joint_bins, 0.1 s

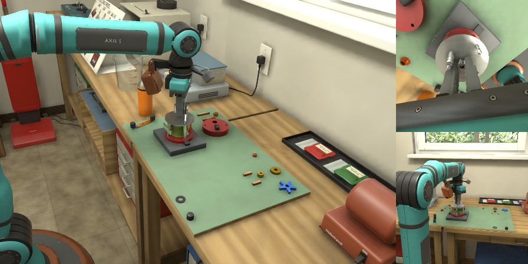R joints 23 -4 100 0 84 -148, 568 -218 120, 0 0 -100, -82 -57 0, 12. Camera -95 -883 621, 64 57 -52, 69 -72 6

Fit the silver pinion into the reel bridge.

128 128 128 128 128 128 1
